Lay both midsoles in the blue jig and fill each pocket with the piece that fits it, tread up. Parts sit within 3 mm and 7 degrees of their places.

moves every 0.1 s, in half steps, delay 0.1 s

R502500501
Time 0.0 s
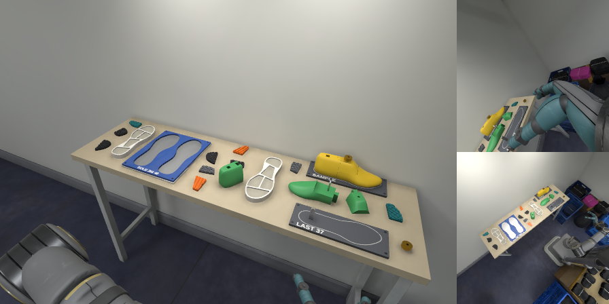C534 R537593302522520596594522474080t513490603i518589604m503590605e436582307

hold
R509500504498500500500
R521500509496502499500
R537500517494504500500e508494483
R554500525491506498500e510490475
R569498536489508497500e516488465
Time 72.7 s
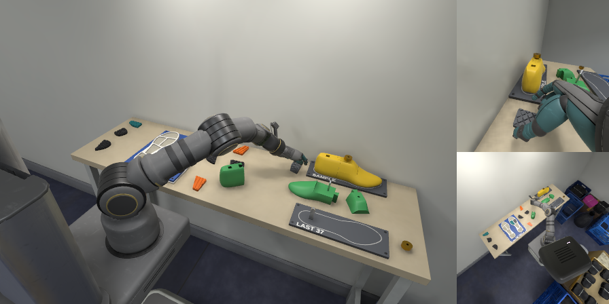C534 R567652463536579550581500442041t513502605i513576606m505537563e494581392

R500542502i500496500
R500538500t500503500i500496500
Rt500503500i500496500
Rt500503500i500496500
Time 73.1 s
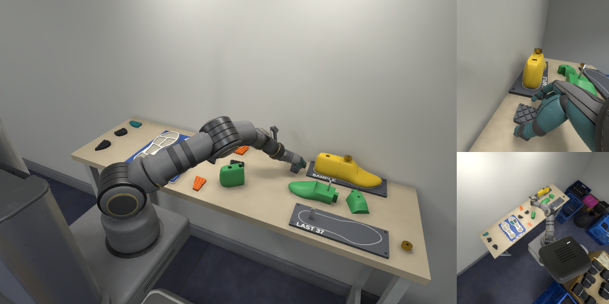C534 R568657463536579550581500442036t513505605i513572605m505537563e495584394

Rt500503500i500496500
R500500500t500503500i500495500
Rt500503500i500495500
Rt500503500i500495500
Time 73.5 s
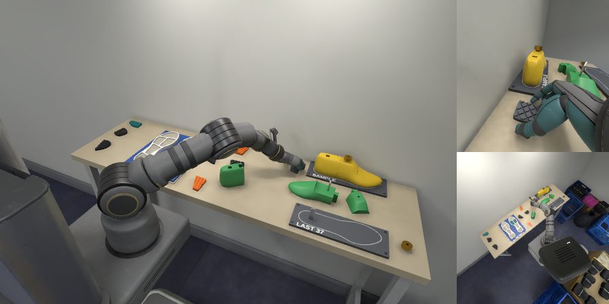C534 R568658463536579550581500442031t513508605i513567606m505537563e495584394

Rt500504500i500495500
Rt500504500i500495500
Rt500504500i500494500
Rt500505500i500494500
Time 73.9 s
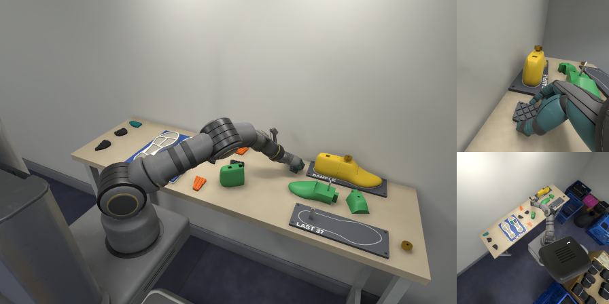C534 R568658463536579550581500442024t513512605i513561606m505537563e495584394

Rt500503499i500497499
Rt500507499i500494498m500500498
R500498500t501511498i501490497m500500497
R500482500
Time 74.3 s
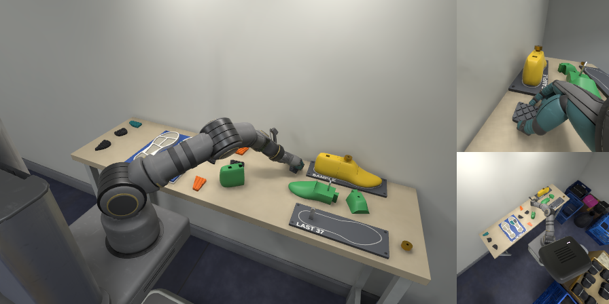C534 R567658463536579550581500442022t513513604i513560605m505537562e495584394

R500464500t501512498i502489498m500500497
R500440500m500500497
R498426500e494464483
R500418500m500500497
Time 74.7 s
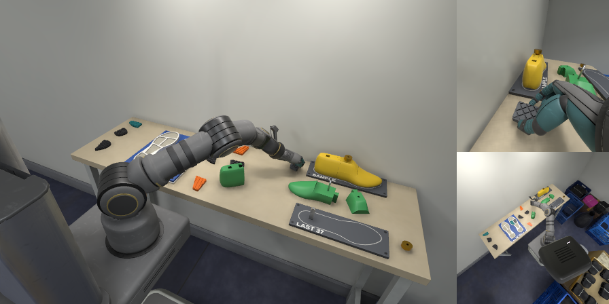C534 R568653463536579550581500442021t513514604i513559605m505537558e494580393

R500422500
R500444500
Rm500500498
hold
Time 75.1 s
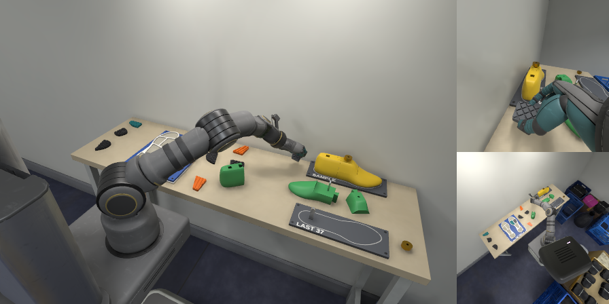C534 R568643463536579550581500442021t513514604i513559605m505537556e493576391

hold
R500498500m500501498
hold
hold
B500505500
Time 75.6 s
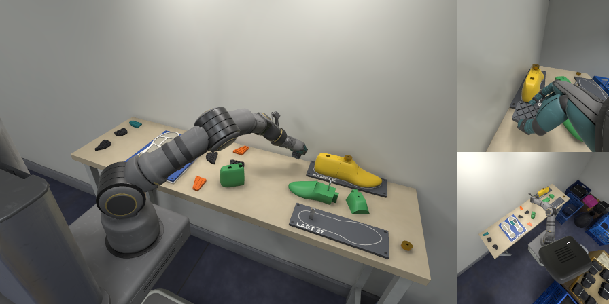C534 R567641463536579550581500442021t513514604i513559605m506538553e493575390

B500515500
B500527500
B499539500
B499549500
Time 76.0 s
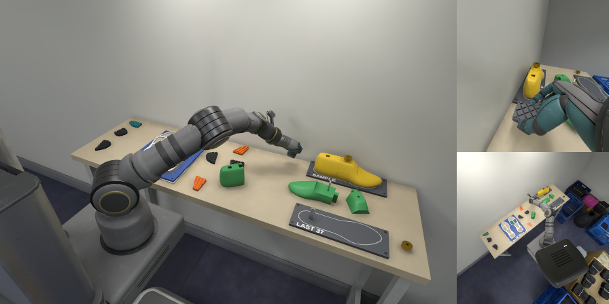C534 R561641466535579550581500442021t513514604i513559605m506538552e488575393

B499557500
B499563501
B499569501
B499573500
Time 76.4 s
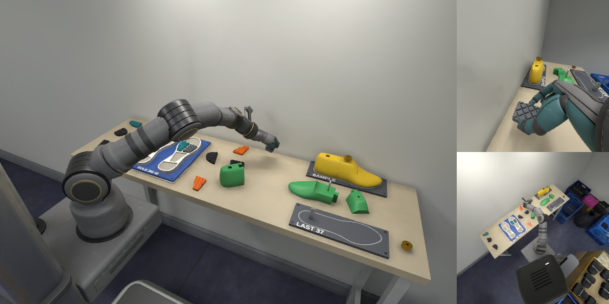C534 R537641477535579550582500442021t513514604i513559605m506538552e462575404

B499574500
B499573500
B499570501
B499566500
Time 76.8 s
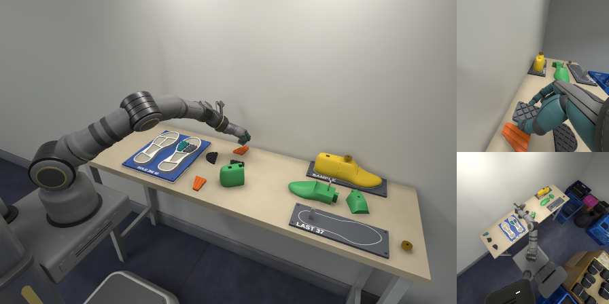C534 R514641488536579550582500442021t513514604i513559605m506538552e442575414

B499560500
B499552500
B499543501
B500532500
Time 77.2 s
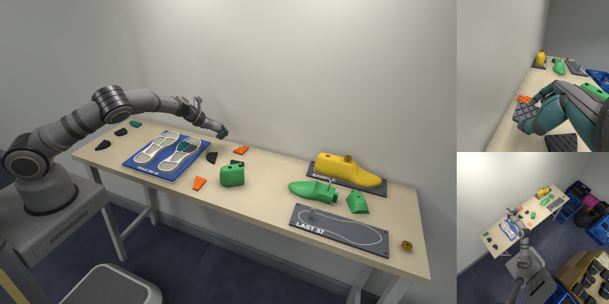C534 R492641498536579550582500442021t513514604i513559605m506538552e420575424

B500521500
hold
hold
hold
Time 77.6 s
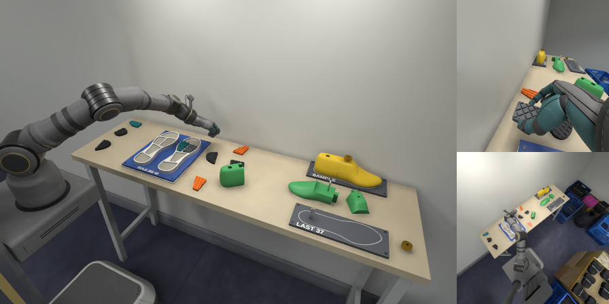C534 R485641501536579550582500442021t513514604i513559605m506538552e411576428

hold
hold
R475502500
R451504502500498500500
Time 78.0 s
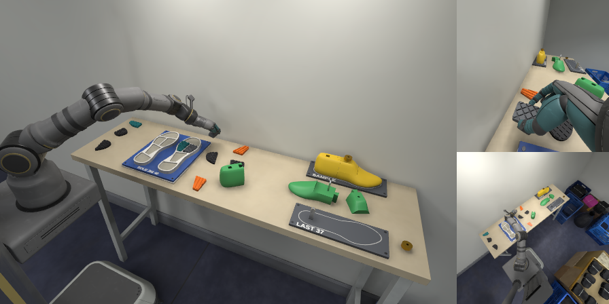C534 R486641501535579550582500442021t513514604i513559605m506538552e412575428

R416504503500496500500
R390504506500494500500
R371504506500492500500
R361504507500492500500
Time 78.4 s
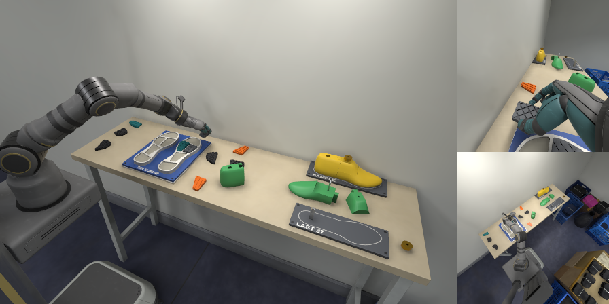C534 R471642502534579551583500444021t513514604i513559605m506538552e408569427

R357502506500492500500e467456498
R355502506499492502500e468462502
R355504506499492502500e469468506
R355506506499492502500e469474514
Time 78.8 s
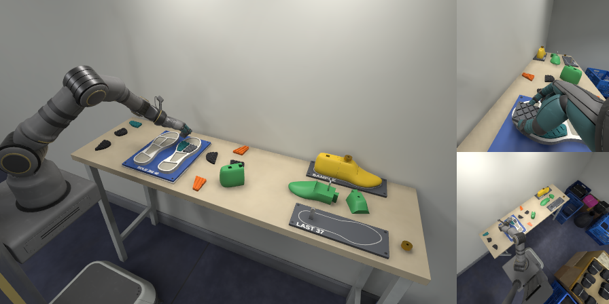C534 R449642503532579553585500448021t513514604i513559605m506538552e403562427

R361512507500494500500
R375520505500494500500
R404530504
R437538504
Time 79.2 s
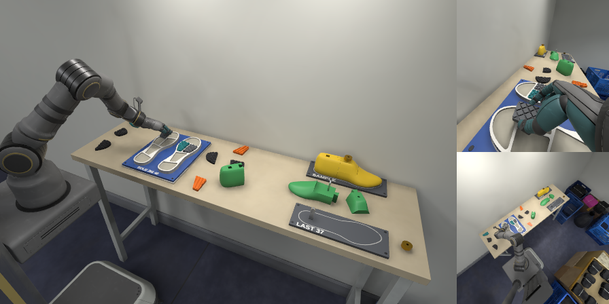C534 R431644504531579554587500450021t513514604i513559605m506538552e399560429

R468532502
hold
hold
hold
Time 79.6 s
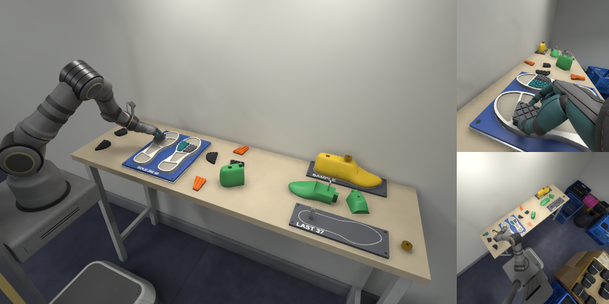C534 R425649504530579554587500451021t513514604i513559605m506538552e399562433

R500500500
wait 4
R502504500496498501500
R502510500492496502500
R502516500
R502518500
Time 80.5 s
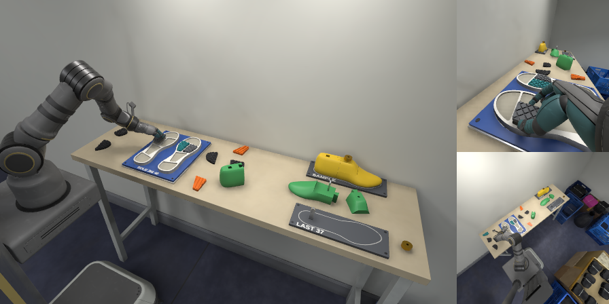C534 R425650504529580553588500452021t513514604i513559605m506538552e399562433

hold
hold
hold
hold
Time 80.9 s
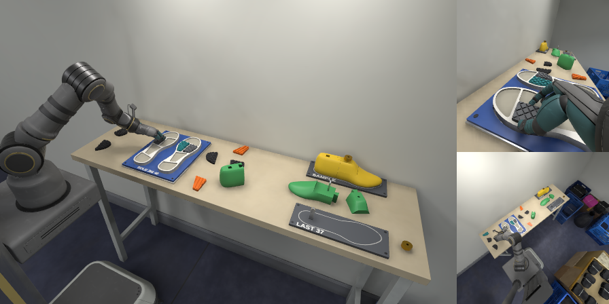C534 R425652504528581551588499453021t513514604i514559605m506538552e400563434

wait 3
R500502500502500500500t501506500i500494499
Rt500501500i500499500
R500502500501500498500t500499500i500501500
Rt500499500i500502500
Rt500498500i500503500
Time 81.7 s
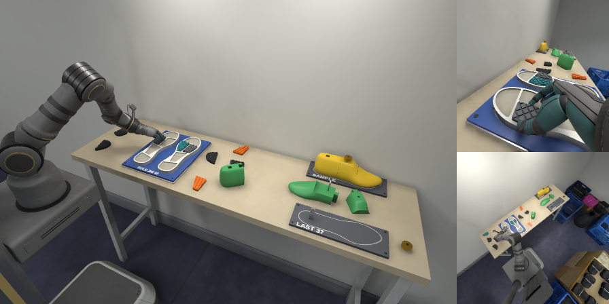C534 R425652504529580552588499453024t513512604i514560605m506538552e400563434

R502498501t500498500i500503500
R502494501t500492500i500513500m500499504
R500486502t500488500i499519500m500498506
R490472511t500484500i499519500m500499507
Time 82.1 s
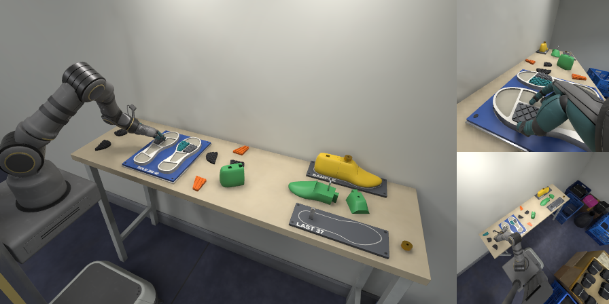C534 R425652504530580552588498453028t513510605i514564606m506538553e400563434

R477458524t500484499i499515499m500500505
R454458553502500501500i500511498m500500504e485500522
R432464581502498501500e483518548
R412478601e479536571
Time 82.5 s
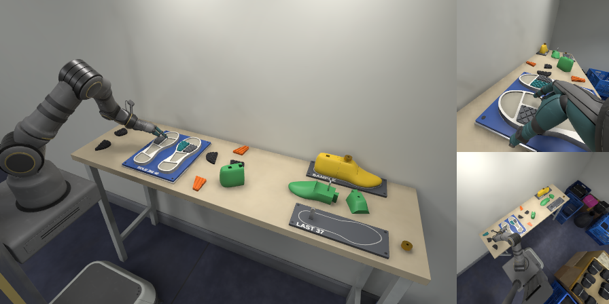C534 R423647507529580552588499453057t513491604i513586605m506536560e398561434

R403488612502496500500e471548586
R398496615
R396500618502496500500
R396506618
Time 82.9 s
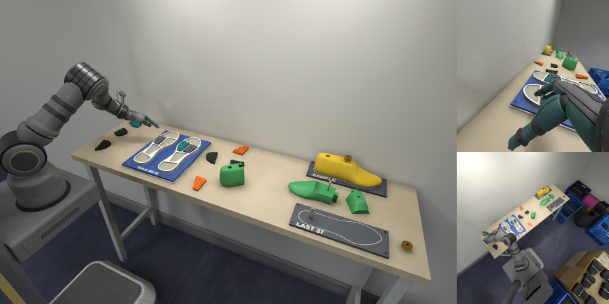C534 R409644523529580553589499454060t513490603i513589604m505536562e394567446

R398510615502496500500
R402518610
R409524602
R430534580502498501500
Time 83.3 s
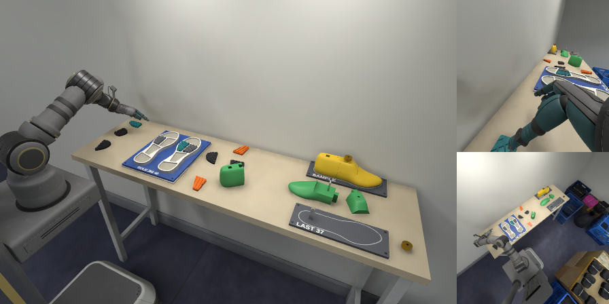C534 R391646543528579554589499455060t513490603i513589604m505536562e380581463

R450540556
R475534529
R491520513502498500500
hold
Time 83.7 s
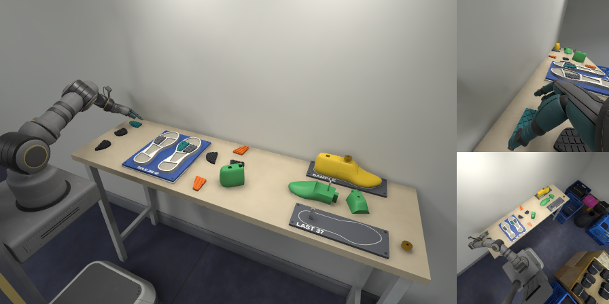C534 R383652552527579554590500456060t513490603i513589604m505536562e373589468

hold
hold
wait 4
R502498500
hold
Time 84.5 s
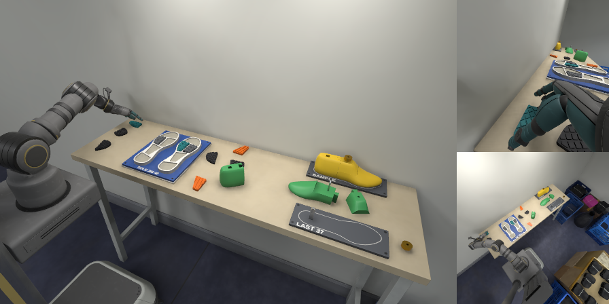C534 R383652552527579555590500456060t513490603i513589604m505536562e373589468

hold
R502516500
R504534499
R504540499
R504534499
R502520500
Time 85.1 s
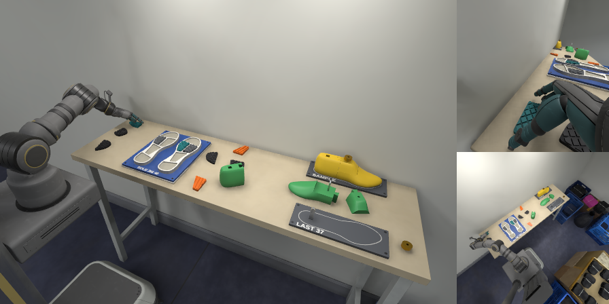C534 R384657552527579555590500456060t513490603i513589604m505536562e373592469

hold
hold
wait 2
Rt500507501i500497501
R502500500t500512501i500492501
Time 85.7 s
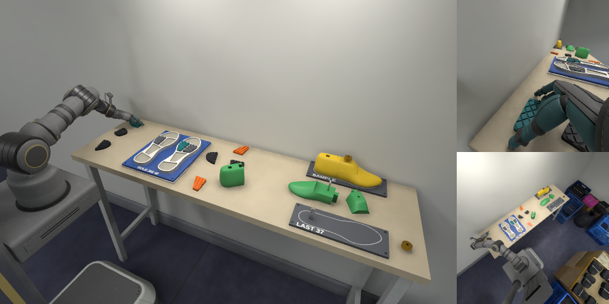C534 R383658552527579555590500456060t513490603i513589604m505536562e372592469

Rt500515501i500489501
Rt500513500i500488500
Rt500510500i500487500
R501500498t500503500i500495501
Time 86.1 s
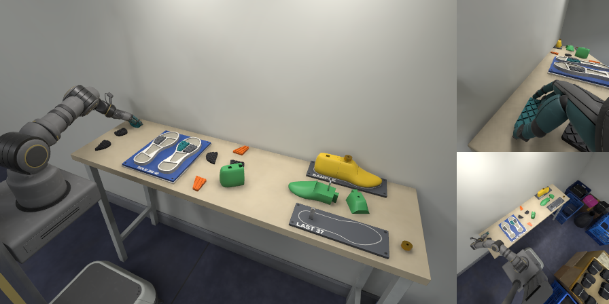C534 R384658552527579555590500456043t513502604i513580605m505536562e372593469

Rt500507501i500492502m500500498
Rt500512501i500489502m500500497
hold
R500500500m500500497
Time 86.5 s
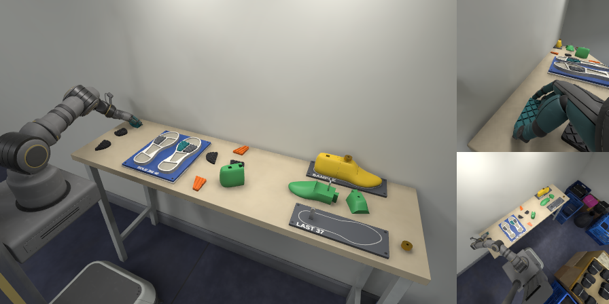C534 R384658552527579555590500456042t513502605i513578606m506536559e373592469

Rt500512500m500500497
hold
R502496500
R503478497m500500497
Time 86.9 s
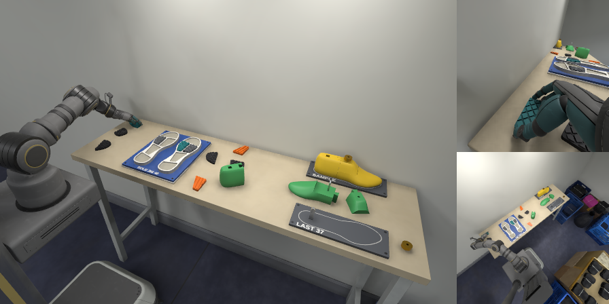C534 R383658552527579555590500456042t513503605i513578606m506536556e372593469

R509454494500496502500
R525432477502480501500e556428463
R545422457502462500500e588400434
R566432435500444500500m500501499
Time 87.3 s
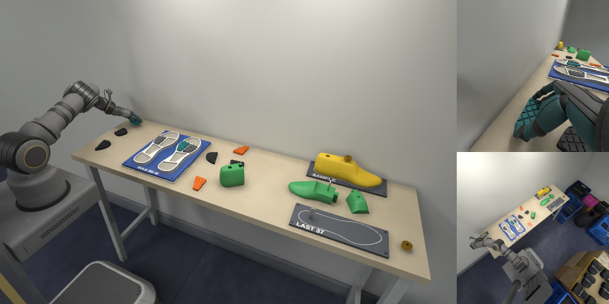C534 R386651550522579558593500463042t512503605i512578606m506536554e379584465

R581448421500432500500
R587468412498426500500
R588482409498424499500
R586490408498422499500
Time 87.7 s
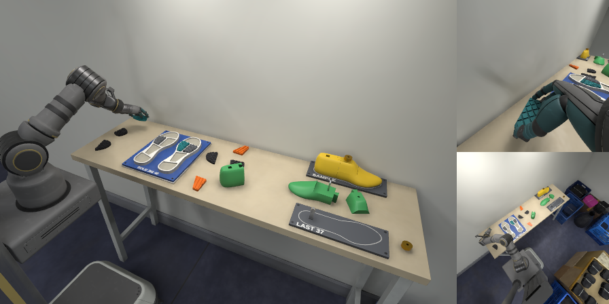C534 R396644540504578562600500494042t513503605i512578606m506537553e391571451

R586496408498422500500e550444359
R586498410498422500500e547464362
R586500410498422500500
R587502412498422500500
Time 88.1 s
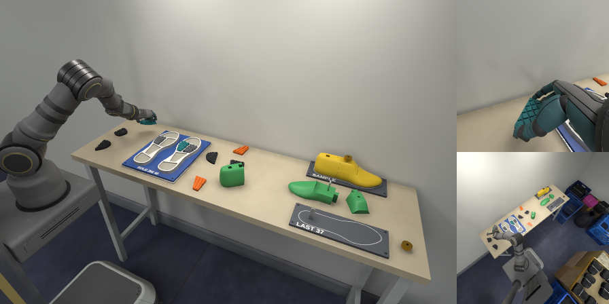C534 R409643527479579558594499534042t513503605i512578606m506537553e400560429

R587502412498422500500
R589504413498422500500
R589506413500422500500
R584512418500424500500
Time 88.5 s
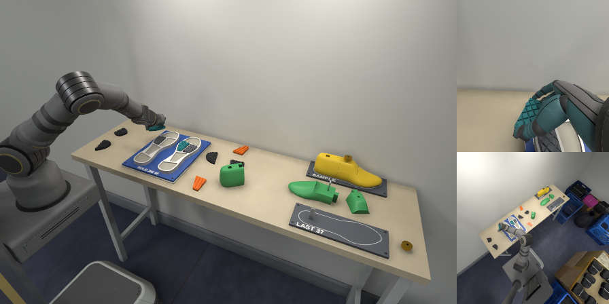C534 R421643514458579544572499569042t513503605i512578606m506537553e407562412

R576518425500430500500
R557528440500446502500
R538536457499462502500
R521530476
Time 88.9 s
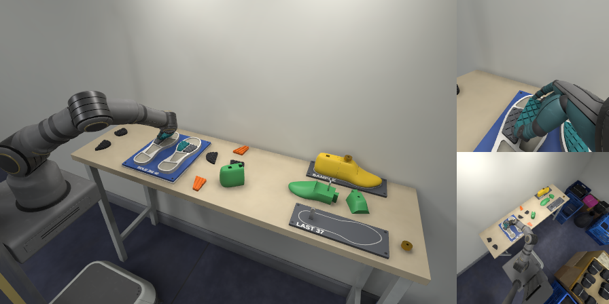C534 R432647501444579526542499591042t513503605i512578606m506537553e415574405

hold
hold
hold
hold
hold
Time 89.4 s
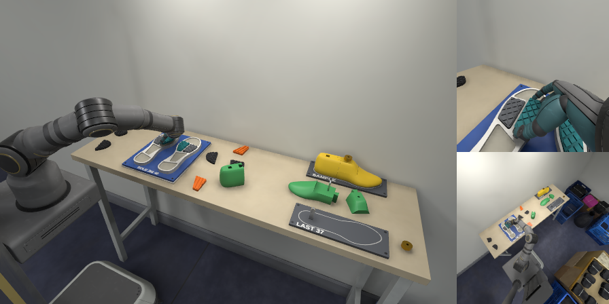C534 R434649500443579524538500592042t513503605i512578606m506537553e416576406

hold
hold
hold
hold
hold
R499500502
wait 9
R500504498503500495500
R497508497504500491500
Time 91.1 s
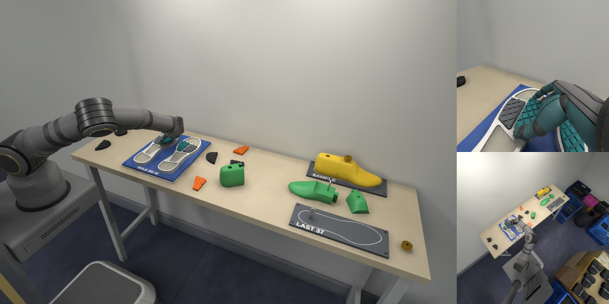C534 R433649500443579524538500592042t513503605i512578606m506537553e416576406

R497510497
R498510499
R500512498
R500512500
